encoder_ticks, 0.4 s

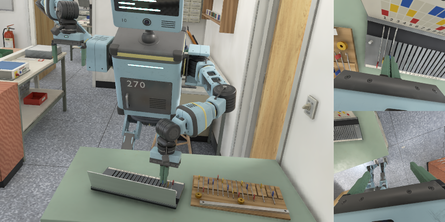R joints 19 134 33 117 137 -86 42, 365 -293 1171, 0 0 -100, 0 -100 0, 110. L joints 107 25 -97 73 -96 76 40, 591 161 801, 2 0 -100, -16 -99 0, 2. Torso joints 409. Base. Camera 1640 227 1477, -93 -7 -35, -10 99 8
2262,3568,2421,3379,3610,1067,2520,110,3260,2336,942,2884,954,2913,2507,2,409,0,0,2048

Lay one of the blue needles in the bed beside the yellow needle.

2262,3568,2421,3379,3610,1067,2520,110,3246,2341,935,2894,924,2879,2521,0,409,0,0,2048
